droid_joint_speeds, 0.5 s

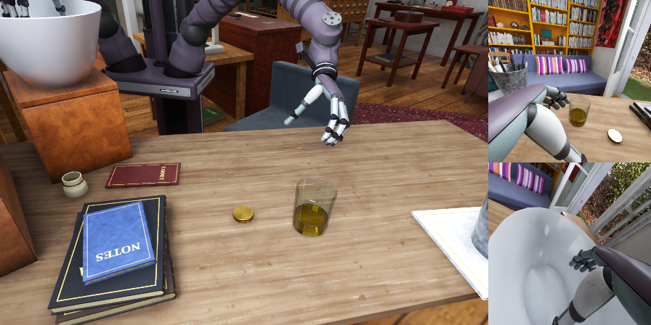R joints -21 14 20 105 -54 55 63, 568 -16 368, 0 0 -100, 100 0 0, 114, tips 15 -24 137, 21 109 141, 4 109 141, -13 110 136, -28 111 118. L joints 44 32 -6 68 58 35 -38, 615 654 171, 52 -41 -75, -71 -69 -12, 114, tips 15 24 137, 21 -109 141, 4 -109 140, -13 -110 136, -28 -111 118. Torso joints 460. Camera 1277 608 503, -82 -13 -56, -18 98 3

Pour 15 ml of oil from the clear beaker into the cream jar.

[0.00, 0.00, 0.00, 0.00, 0.00, 0.00, 0.00, 0.00, 0.000, 0.000, 0.000, 0.000, 0.000, 0.000, 0.000, 0.000, 0.000, 0.000, 0.000, 0.000, 0.000, 0.000, 0.000, 0.14, 0.46, 0.09, -0.50, 0.26, -0.11, 0.32, 0.00, 0.000, 0.000, 0.000, 0.000, 0.000, 0.000, 0.000, 0.000, 0.000, 0.000, 0.000, 0.000, 0.000, 0.000, 0.000, 0.000]
